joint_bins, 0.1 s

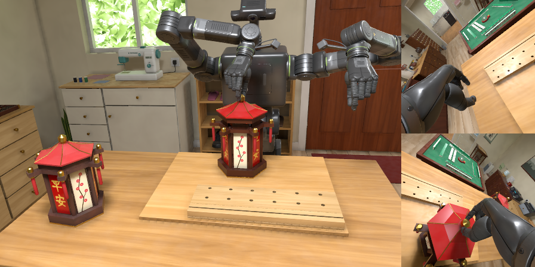R joints 135 17 -99 112 -91 94 -69, 421 -24 291, 6 -2 -100, 94 -34 6, 9, tips 15 30 124, 16 63 125, 7 45 62, -10 43 56, -22 42 51. L joints 127 66 -99 108 81 -75 43, 506 317 290, 6 0 -100, -100 0 -6, 18, tips 15 -23 124, 15 -70 126, 6 -43 74, -10 -40 66, -22 -39 60. Torso joints 241. Base. Camera 1505 75 589, -91 -21 -37, -20 98 -6

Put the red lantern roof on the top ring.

127 128 128 129 128 128 128 0 128 128 128 128 128 128 128 128 128 128 128 128 128 128 128 128 128 128 128 128 128 128 49 128 128 128 128 128 128 128 128 128 128 128 128 128 128 128 128 128 128 128
